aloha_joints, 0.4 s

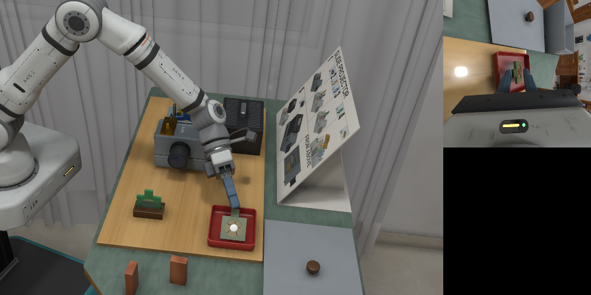R joints -19 33 102 -76 46 49, 698 53 918, 57 -55 -61, 19 -63 75, 26. Torso joints 409. Camera 935 -785 1746, -25 75 -61, 93 37 7
[-0.330, 0.584, 1.779, -1.335, 0.808, 0.862, 0.24, 0.409]

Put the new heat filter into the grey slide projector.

[-0.302, 0.425, 1.871, -1.138, 0.726, 0.701, 0.23, 0.409]
